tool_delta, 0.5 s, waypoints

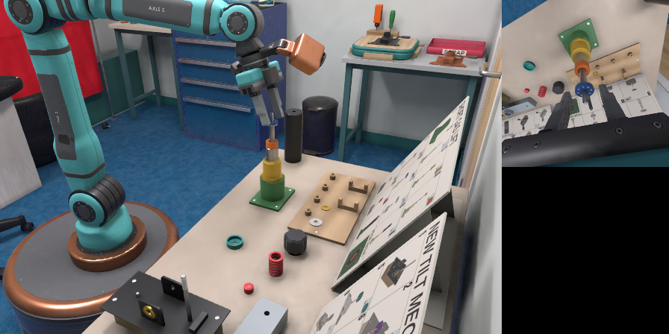R 39 372 893, 28 93 -23, 63 0 78, 45. Camera 606, -2 50 87, 100 3 0

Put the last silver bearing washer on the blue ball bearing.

R482500476500500500500
